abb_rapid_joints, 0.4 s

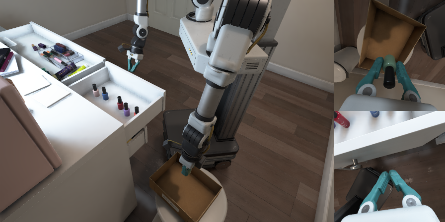R joints 13 51 19 125 -17 -12 -31, 411 -82 682, 30 30 -91, 71 -71 0, 0. L joints 68 59 7 111 -27 12 -83, 226 473 627, 0 -1 -100, -71 -71 1, 25. Torso joints 561. Camera 376 801 1252, -13 -70 -71, -99 14 4
T_ROB_R: MoveAbsJ [13.0,50.9,19.3,125.2,-16.9,-12.2,-30.8], vmax, fine, tool0;
T_ROB_R: g_MoveTo 0.0;
T_ROB_L: MoveAbsJ [67.6,58.7,6.7,111.2,-27.0,12.0,-82.6], vmax, fine, tool0;
T_ROB_L: g_MoveTo 25.5;
Set_torso [560.7];

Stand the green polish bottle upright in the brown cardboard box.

T_ROB_R: MoveAbsJ [13.1,50.9,19.3,125.1,-16.9,-12.2,-30.8], vmax, fine, tool0;
T_ROB_L: MoveAbsJ [69.6,78.7,4.7,93.3,-29.2,9.2,-84.7], vmax, fine, tool0;
T_ROB_L: g_MoveTo 0.0;
